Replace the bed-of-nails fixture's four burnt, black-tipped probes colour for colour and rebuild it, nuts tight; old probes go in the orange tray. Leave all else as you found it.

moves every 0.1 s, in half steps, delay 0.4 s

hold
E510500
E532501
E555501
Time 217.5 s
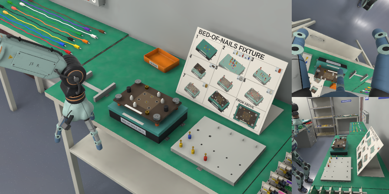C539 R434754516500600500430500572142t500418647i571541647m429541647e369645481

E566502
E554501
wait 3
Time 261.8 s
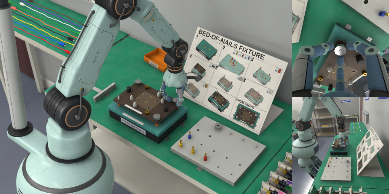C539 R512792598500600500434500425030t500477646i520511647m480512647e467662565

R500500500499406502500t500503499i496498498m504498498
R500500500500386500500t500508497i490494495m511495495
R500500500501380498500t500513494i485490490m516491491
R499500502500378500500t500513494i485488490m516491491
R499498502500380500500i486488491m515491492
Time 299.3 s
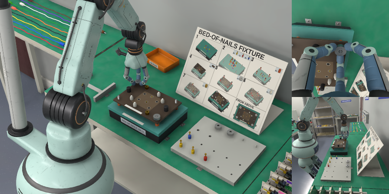C539 R474792631500600500581500559021t500482646i516509646m484509647e451663579

R502498501500380500500
R500498500500382500500
R500500500498378499500
R502500501498380499500
R500498500500380500500
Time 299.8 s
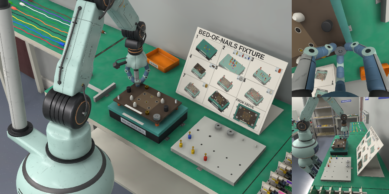C539 R474792630500600500471500596021t500482647i516509646m484509647e451663579

R500498500500380500500
R500500500500380500500
R499498502500378500500
R500498500500378500500
R500500500500380500500
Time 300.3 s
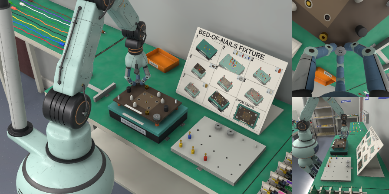C539 R474792630500600500404500527021t500482646i516509646m484509647e451663579

R500500500500388500500
R500498500501428498500
R500498500501474498500
Rt500511495i486493493m515493492
Rt500509496i489494495m513494494
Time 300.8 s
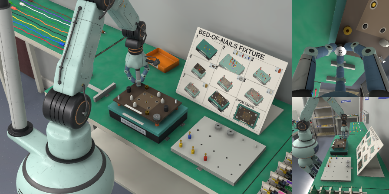C539 R474792631500600500433500426021t500482646i516509646m484509647e451663579

hold
hold
R498498499
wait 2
R498500499500504500500t500507497i491496496m510496495
R498500499500516500500t500502499i497498499m504498499
R498500499500556500500t500499500i501501500m499501500
R498500499500598500500t500497500i502502500m497502500
R500500500502616501500t500496500i503503500m495502500
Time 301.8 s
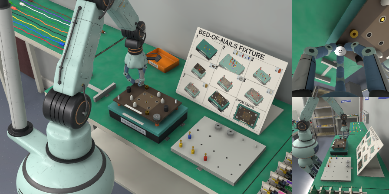C539 R474792631500600500441500419021t500482647i516509647m483509647e451662579

R500500500502620501500
R500500500500622500500
R500500500500620500500m499501500
R500500500500622500500
R500500500500622500500
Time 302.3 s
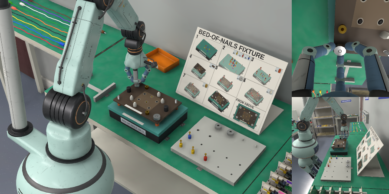C539 R474792630500600500401500490030t500477647i520511647m479511647e451662579

R502500501500618500500m501500500
R500500500502620501500
R500500500502620501500
R500500500500620500500
R500500500500620500500
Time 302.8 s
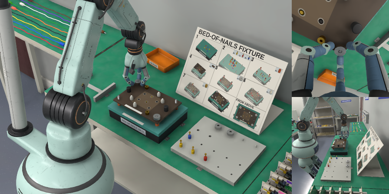C539 R474792630500600500439501579032t500476647i521512647m478512647e451662579

R500500500500620500500
R500500500500620500500
R500500500502618501500
R500500500502620501500
R500500500500622500500
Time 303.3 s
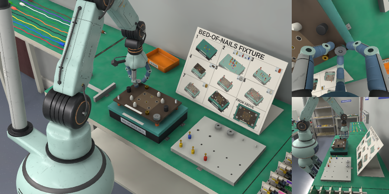C539 R474792630500600500544500590032t500476647i521512647m479512647e451662579

R500500500500620500500
R500500500500620500500
R500500500500622500500
R500500500500620500500
R500500500500620500500
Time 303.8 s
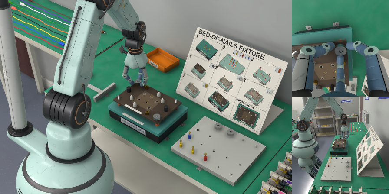C539 R474792631500600500599500489032t500476647i521512647m479512647e451662579

R500500500500620500500
R500500500500620500500
R500500500500612500500
R500500500500570500500
R500500500500526500500
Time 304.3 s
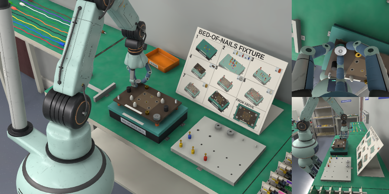C539 R474792631500600500543500410032t500476647i521512647m479512647e451662579

hold
hold
Rt500506500i495497500m505497500
R500500500500498500500
R500500500500496500500t500506500i495497500m505497500
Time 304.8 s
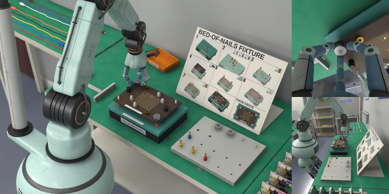C539 R474792631500600500479500402032t500476647i521512647m479512647e451662579

R500500500500486500500t500501499i499499499m506497499
R500502500500446500500t500506497i493496496m507496496
R500502500500404500500t500511495i487492493m513493493
R500500500500384500500t500514494i484490491m515492491
R500500500501380498500t500514494i483489491m516491491
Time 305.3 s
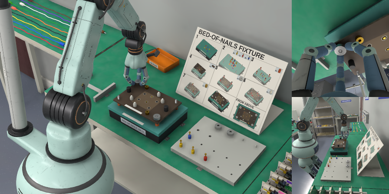C539 R474791631500600500484500401024t500480648i518511648m483510648e451662579

R500498500501380498500i484488491m516491491
R500498500500380500500
R500500500498380499500
R500498500498380499500
R500498500500380500500
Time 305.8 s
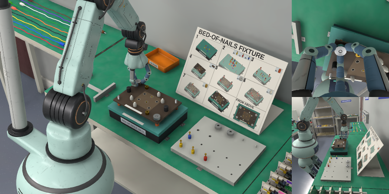C539 R474792630500600501576500435021t500482647i516511646m484509646e451662579

R500500500499380502500
R500498500500380500500
R500498500500378500500
R498500499500380500500
R498500499498380499500i485487491
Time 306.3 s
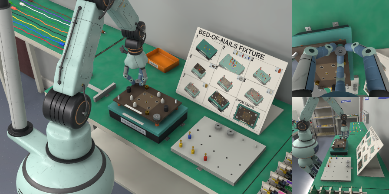C539 R474792631500600500587500549021t500482647i516510646m484509646e451663579

R498498499498378499500
R498498499500378500500
R498500499500380500500
R498500499500382500500
R498498499498380499500
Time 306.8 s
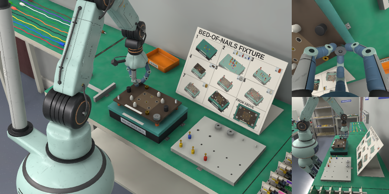C539 R474792631500600500505500600021t500482647i516510646m484509647e451662579

R500498500498378499500
R500500500500380500500
R498500499500380500500
R498498499500380500500
R500498500498380499500i486487491
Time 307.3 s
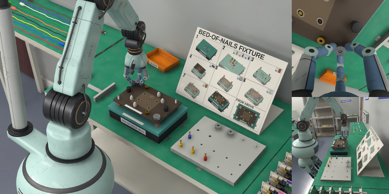C539 R474792631500600500407500537021t500482647i516510646m484509646e451662579

R501500498498380499500
R500500500500388500500
R500498500500430500500
R500498500500474500500
R500500500
